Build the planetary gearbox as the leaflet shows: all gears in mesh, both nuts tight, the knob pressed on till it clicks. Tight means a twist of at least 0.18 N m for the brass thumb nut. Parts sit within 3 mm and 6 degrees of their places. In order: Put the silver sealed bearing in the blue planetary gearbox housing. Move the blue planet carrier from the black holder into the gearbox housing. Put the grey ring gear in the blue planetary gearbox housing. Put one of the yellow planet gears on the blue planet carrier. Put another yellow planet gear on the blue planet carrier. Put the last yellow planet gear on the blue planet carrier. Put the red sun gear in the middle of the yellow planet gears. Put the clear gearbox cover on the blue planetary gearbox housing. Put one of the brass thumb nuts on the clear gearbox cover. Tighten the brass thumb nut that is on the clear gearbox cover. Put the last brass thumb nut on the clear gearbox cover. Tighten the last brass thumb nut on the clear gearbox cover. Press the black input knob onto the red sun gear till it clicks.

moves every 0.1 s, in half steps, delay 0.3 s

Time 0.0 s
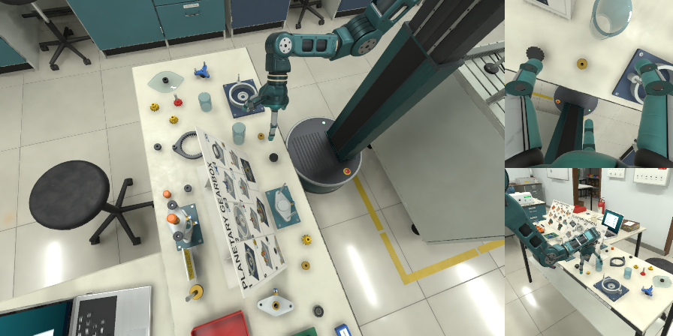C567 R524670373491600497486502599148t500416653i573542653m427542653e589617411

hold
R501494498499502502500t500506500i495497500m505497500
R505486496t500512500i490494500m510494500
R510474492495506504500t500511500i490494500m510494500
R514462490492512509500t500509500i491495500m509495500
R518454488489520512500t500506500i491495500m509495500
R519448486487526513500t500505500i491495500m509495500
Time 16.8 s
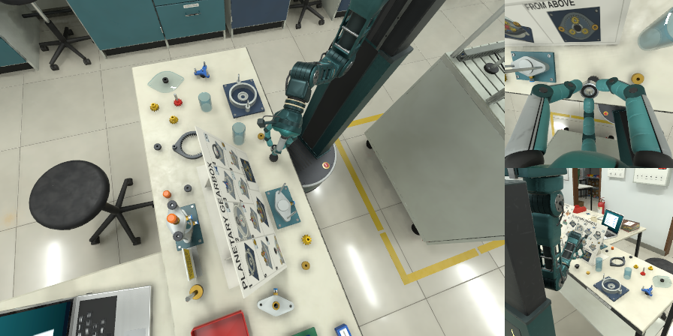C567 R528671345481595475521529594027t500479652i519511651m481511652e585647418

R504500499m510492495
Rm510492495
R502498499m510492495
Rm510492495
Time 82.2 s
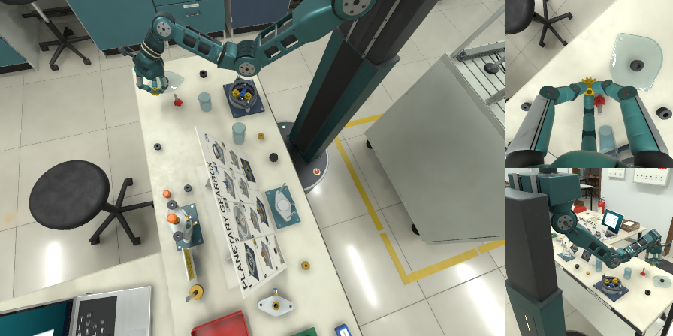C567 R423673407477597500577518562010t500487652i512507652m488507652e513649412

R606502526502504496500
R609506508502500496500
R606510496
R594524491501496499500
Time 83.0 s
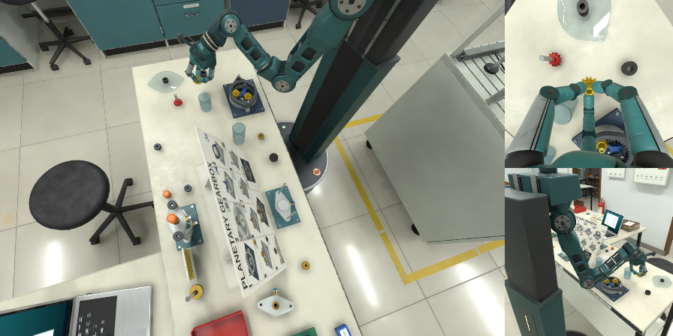C567 R463676418469595503577523559010t500487652i512507652m488507652e548665411

R500510500
hold
hold
hold
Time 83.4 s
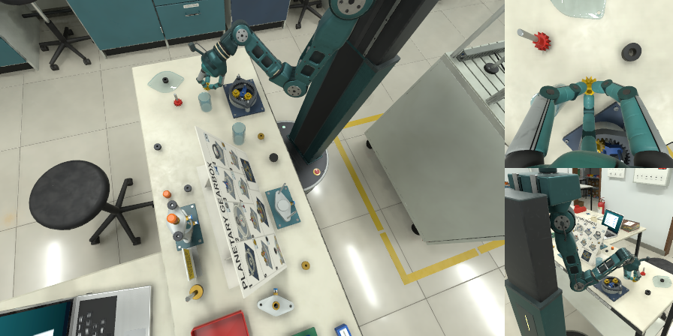C567 R467682418467594503577524559010t500487652i512507652m488507652e553667410

R500494500
R500484500e500482500
R500468500e501464499
R500454500e500454500
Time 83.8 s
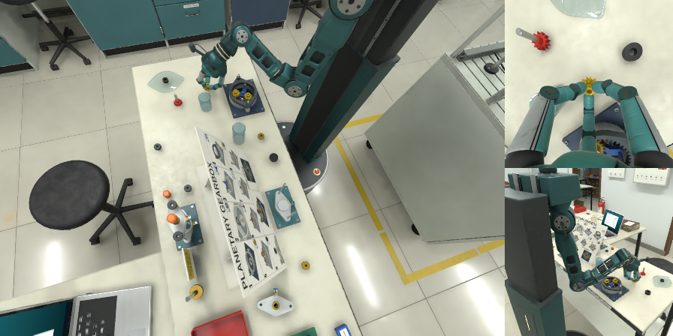C567 R467682418468595503577524559010t500487652i512507652m488507652e553667410

R500444500e494454502
R500446500e496456501
R500452500e499456501
R500458500e500458500
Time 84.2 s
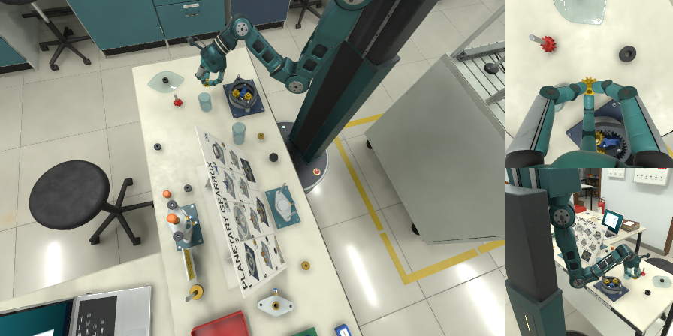C567 R467673418468595503577524559010t500487652i512507652m488507652e553658410

R500460500e501458499
R500470500e509458498
hold
hold
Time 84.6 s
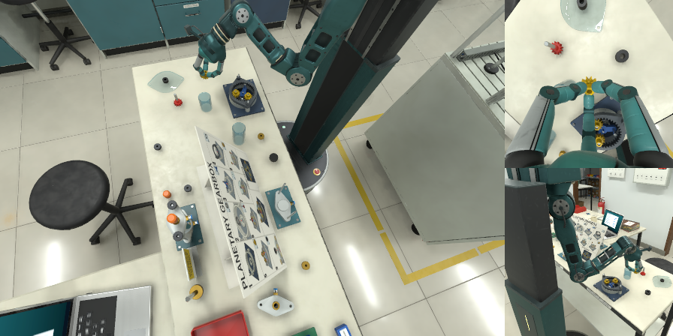C567 R467664418468595503577524559010t500487652i512507652m488507652e552649410

hold
hold
hold
R508502500
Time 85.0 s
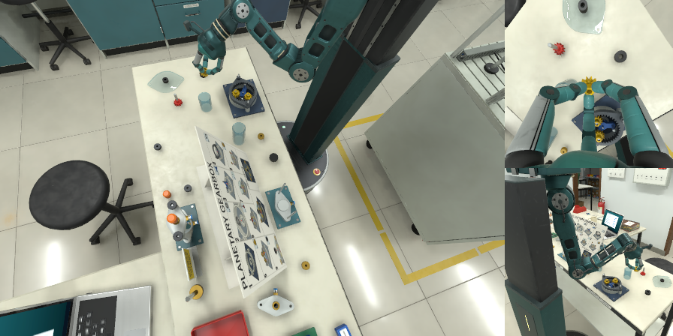C567 R467662418468595503577524559010t500487652i512507652m488507652e553646410

R520504501500500497500
R537508502499500493500
R552512502499500490500
R574520501499502484500
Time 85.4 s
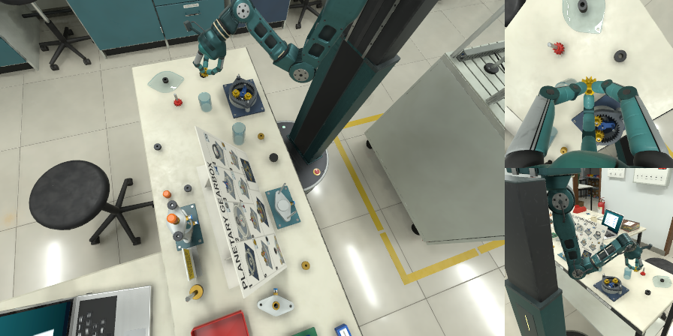C567 R469663418468595503577524559010t500487652i512507652m488507652e555646409

R588522502498502480500
R593524503497502476500
R589524504496502471500
R576520504496502471500
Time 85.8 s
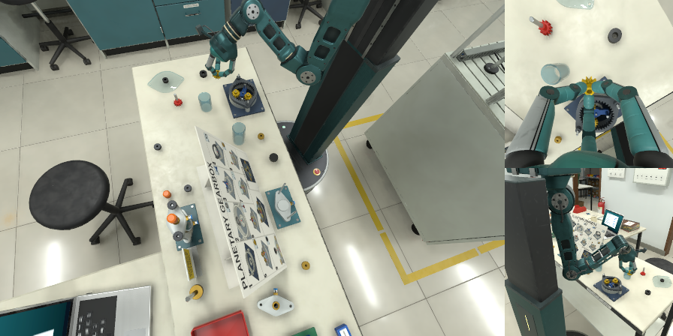C567 R483666418478597503579516559010t500487652i512507652m488507652e563647407

R562516504497502476500
R542512502498502486500
R527508500499502490500
R513502499
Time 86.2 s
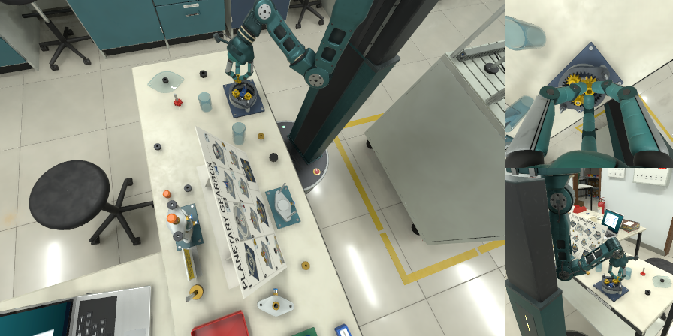C567 R500671419496600500582503557010t500487652i512507652m488507652e569647405

hold
R500500500
hold
hold
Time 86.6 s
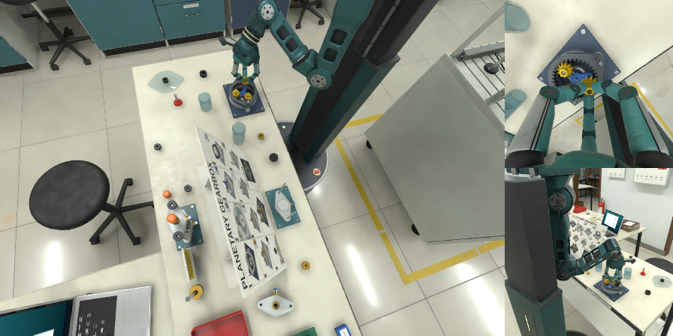C567 R504672419500600500583500556010t500487652i512507652m488507652e570647404

R500506500
R501512499500500497500
R501516499
R501516499
R500516500
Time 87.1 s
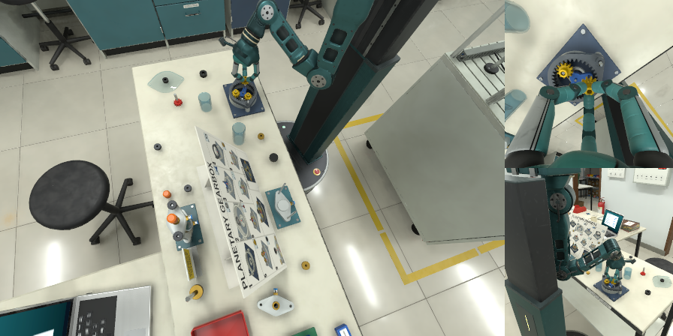C567 R504673419501600500583499556010t500487652i512507652m488507652e570647404

R500518500
R500518500
R500516500
R500516500
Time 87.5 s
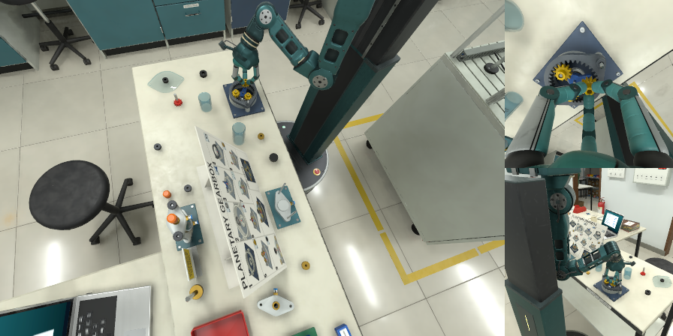C567 R504677419502600500583499556010t500487652i512507652m488507652e572647403

R500516500
R500510500
hold
hold
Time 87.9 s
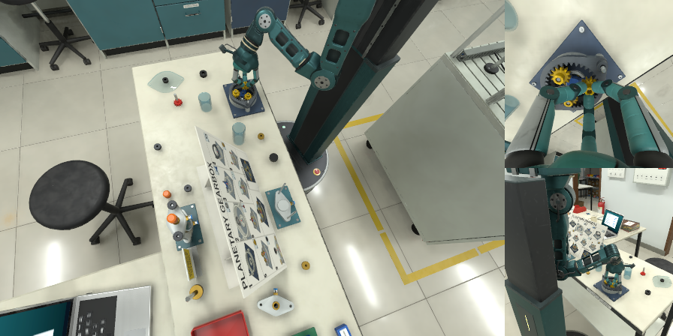C567 R504680419501600500583499556010t500487652i512507652m488507652e573647403

Rt500507497i489493494m511493494
R500498500t500502499i496498498m504498498
Rt500499500i501500500m499500500
R500496500t500499500i501501500
Rt500498500i501501500m499501500
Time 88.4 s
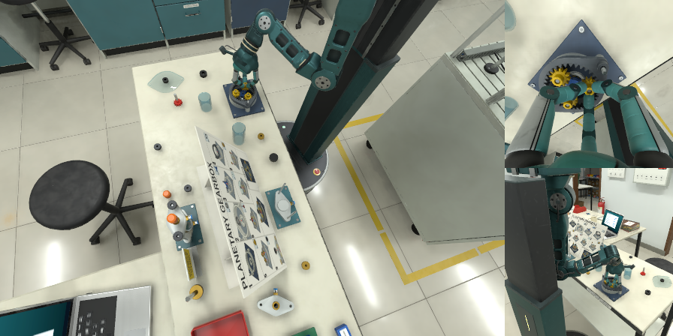C567 R504680419501600500583499556011t500487652i513507652m488507652e574647402

R500496500t500498500i502501500m498501500
R500490500t500495500i504502500m495503500
R500482500
R490470498500498503500t500496500
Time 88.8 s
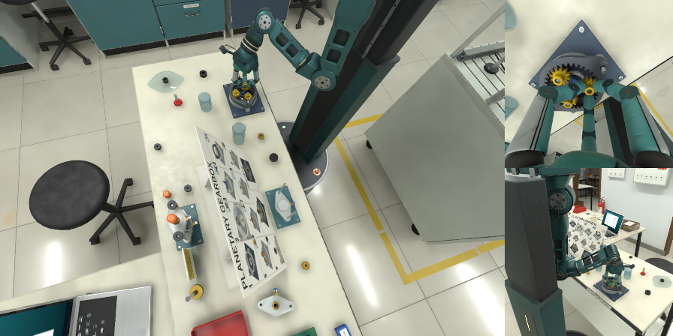C567 R504680419501600500583499556016t500484652i515508652m486508653e573647403

R479462495500496508500
R454462487502492517500
R430470482503488521500
R413478478503484527500
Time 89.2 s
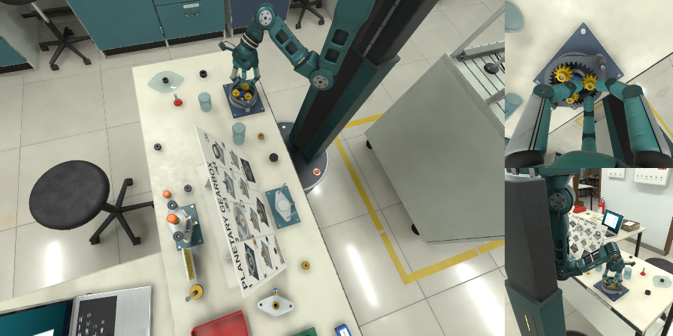C567 R502674418499600500582501558025t500479652i518510652m482511653e571647404

R406484476503484527500
R405486475503486524500
R402486474502488520500
R402488474501488516500
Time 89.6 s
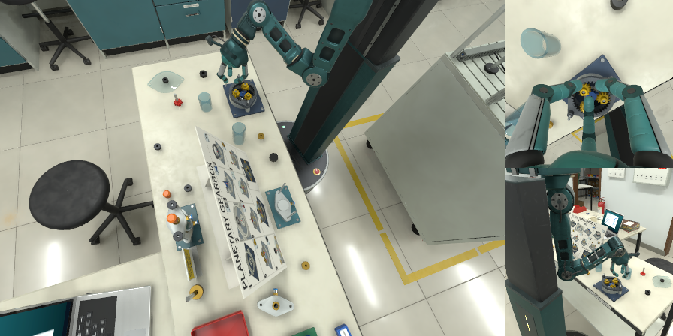C567 R485669414481598501574513566025t500479652i518510652m482511653e564647407

R401488476499488511500
R404488476501490510500
R408488478501492510500
R423490480501494510500
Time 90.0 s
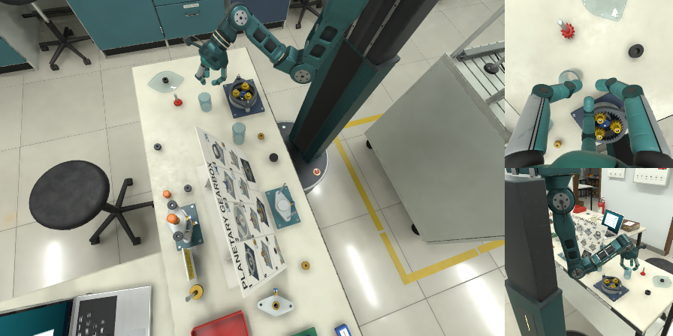C567 R465666409471596500566520572025t500479652i518510652m482511653e550646409

R437490484501494510500
R458494489
R473496494
R489498497500500503500
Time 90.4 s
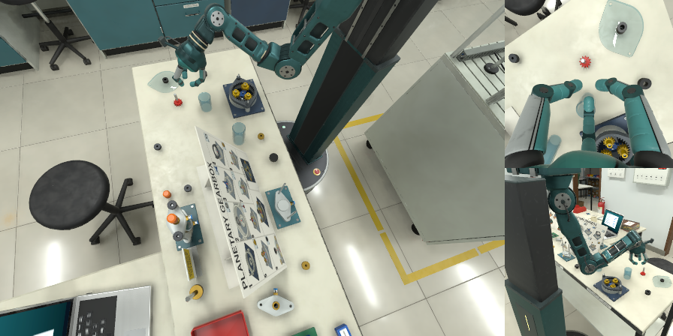C567 R448664404465594499561523576025t500479652i518510652m482511653e538642410

hold
hold
hold
hold
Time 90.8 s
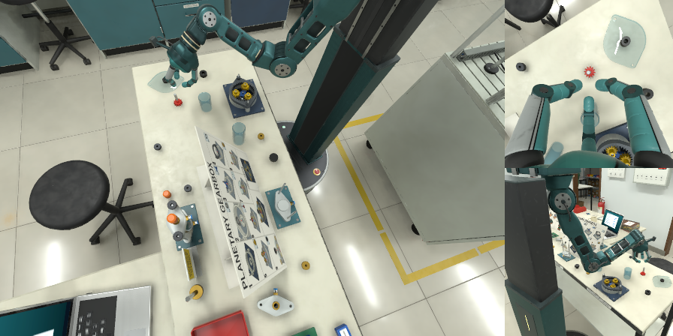C567 R444664403463593499560524576025t500479652i518510652m482511653e536642410

R496506501500500497500t500499500i501501500m499500499
R487510501499502493500
R480516499498504486500m499500500
R476520500498506480500
R473526500500506473500
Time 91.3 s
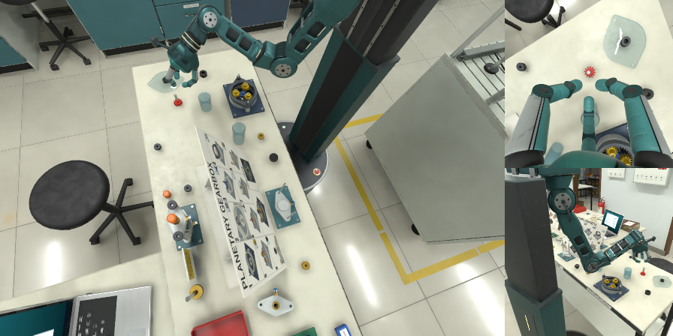C567 R444664404464593499561524576026t500479652i519511652m481511652e534641410

R473530500499508469500
R473536500499510466500
R477544499499510469500
R487552501500506479500
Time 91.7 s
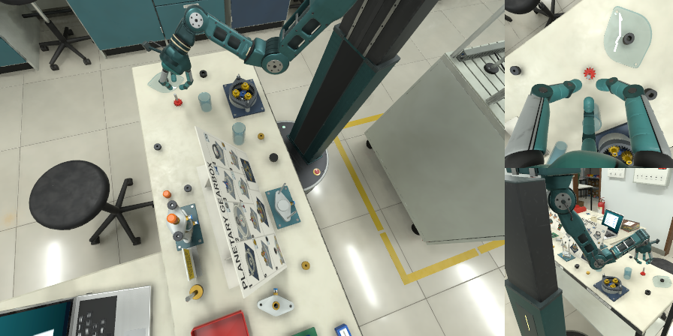C567 R439669403480598500567514573027t500478652i519511652m481511652e523635410

R497558500499502490500
R500546500500500497500
R500530500
R500514500
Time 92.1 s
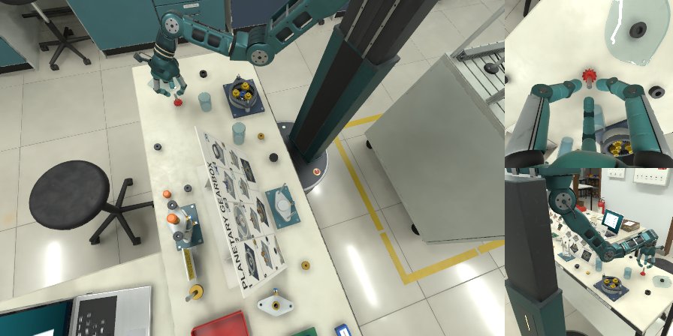C567 R436679403500600500572501569027t500478652i519511652m481511652e514630410

hold
hold
hold
Rt500504500i496498500m504497500
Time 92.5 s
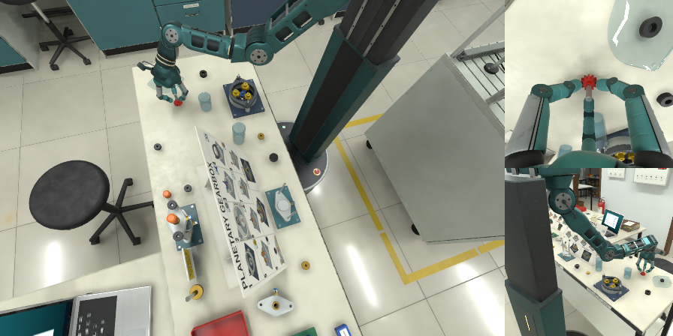C567 R436685403500600500572500569027t500478652i519511652m481511652e515630410

hold
Rt500504500i496498500m505497500
Rt500504500i496497500m505497500
Rt500504500i496498500m505497500
Rt500504500i496497500m505497500
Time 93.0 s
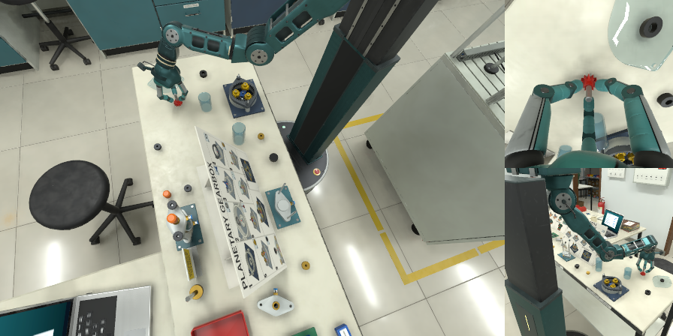C567 R436685403500600500572500569020t500482652i516509652m484509653e515630410

Rt500504501i495497500m505497500
Rt500504501m505497500
Rt500505500m501499500
Rt500512493i485491490m516491489
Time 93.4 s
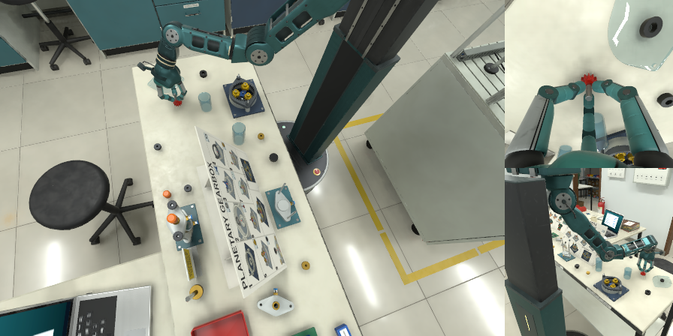C567 R436685403500600500572500569010t500486652i512507653m489506653e515630410

Rt500523484i471483476m530483475
Rt500530476i462478462m538478461
R500494500t500530478i463479464m536479464
R500486500t500529479
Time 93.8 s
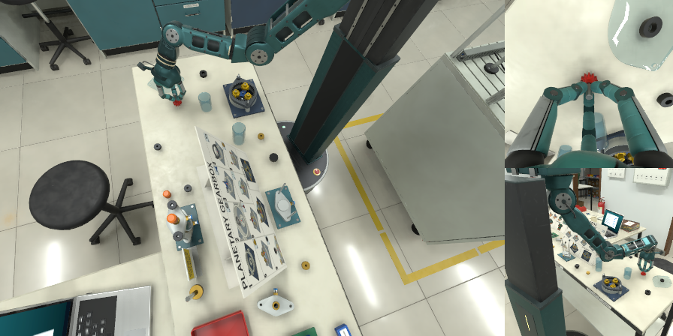C567 R436685403500600500572500569004t500489653i510506653m492505653e515630410

R501470501500500503500
R505452503501500507500
R519436510499500514500
R540428521500500521500
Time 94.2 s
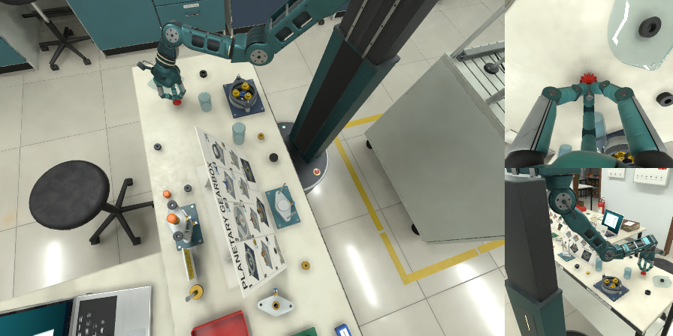C567 R436683403500600500572500569003t500490651i509505652m493504652e515630410

R563436535501500526500
R582458547501504528500
R592480552503504524500
R596494548503504519500
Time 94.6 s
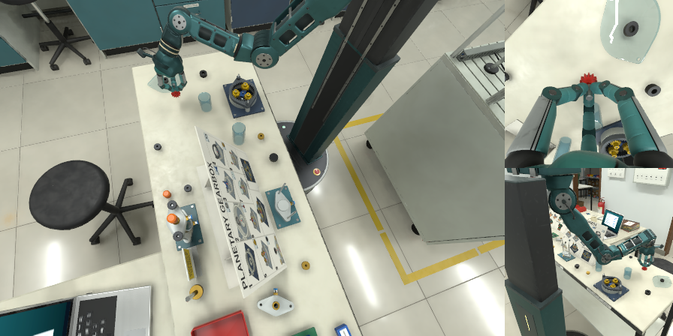C567 R441670406487599500572509569003t500490651i509505652m493504652e526637411

R600502537504504507500
R603504526504502496500
R603502510502498485500
R604502496499494474500
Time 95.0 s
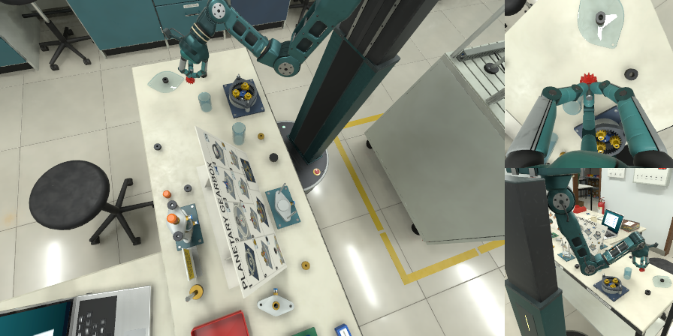C567 R460665417471596502571520567003t500490651i509505652m493504651e547645411

R601502485497490470500
R599504476497488470500m536480466
R589506474497488473500
R576510478498490480500
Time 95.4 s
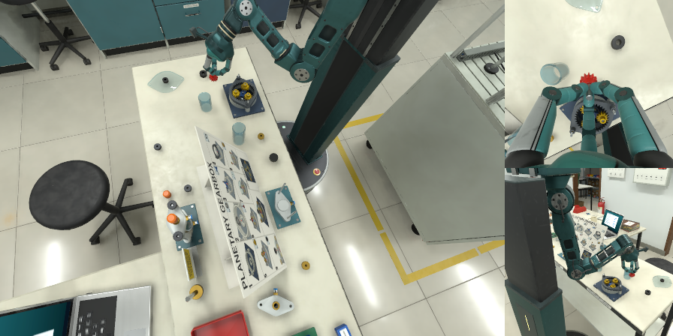C567 R481666418482598502571512569003t500490651i509505652m493504651e557647409

R556514482498492486500
R533516489498494491500
R514512495
R504506499
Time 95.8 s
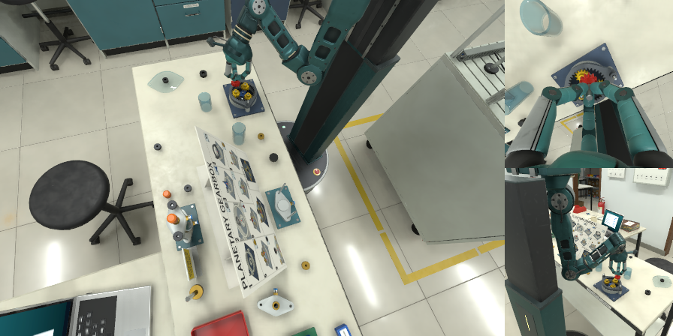C567 R499667413497600500567502575002t500490651i509505652m493504651e564647407

hold
hold
hold
hold
